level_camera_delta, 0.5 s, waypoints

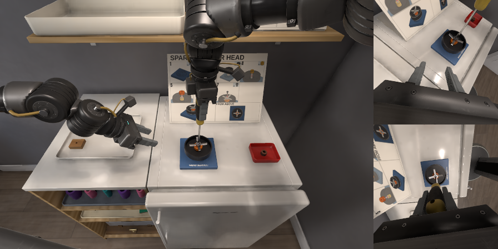R 44 358 394, 0 100 0, 14 0 -99, 33. L -124 461 378, 59 74 32, 48 0 -88, 50. Base. Head 12 46. Camera 588, 0 72 69, 100 0 0

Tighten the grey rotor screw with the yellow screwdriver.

R500500501500360500467 L500500500 B500500500 E499500
